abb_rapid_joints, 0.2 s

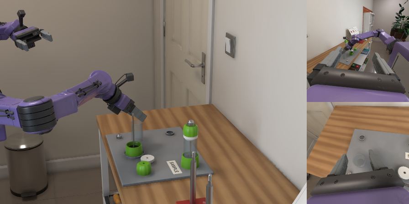R joints 138 76 44 122 50 61 33, 564 -314 997, 71 5 -70, 7 -100 0, 65. L joints 160 80 47 140 8 -32 115, 337 58 1221, 13 -99 -7, -97 -12 -21, 94. Torso joints 692. Camera -171 -1675 1630, 48 80 -35, 86 -51 -1
T_ROB_R: MoveAbsJ [138.4,76.2,44.4,122.0,50.2,61.0,33.3], vmax, fine, tool0;
T_ROB_R: g_MoveTo 64.6;
T_ROB_L: MoveAbsJ [160.4,79.9,47.0,139.9,7.5,-32.2,115.1], vmax, fine, tool0;
T_ROB_L: g_MoveTo 94.0;
Set_torso [692.0];

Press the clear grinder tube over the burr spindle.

T_ROB_R: MoveAbsJ [138.0,76.3,44.6,122.0,50.2,60.9,33.2], vmax, fine, tool0;
